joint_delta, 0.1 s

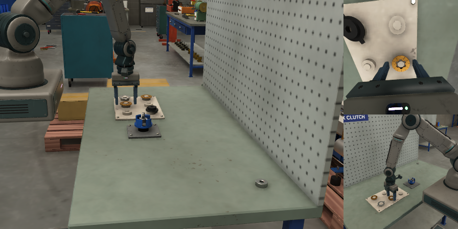R joints -39 47 -1 116 3 17 -54, 412 272 32, 0 0 -100, -100 2 0, 65. Torso joints 562. Base. Camera 316 -1242 498, 18 93 -33, 98 -18 2

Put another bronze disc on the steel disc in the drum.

R500500500499500500500460 B500500500
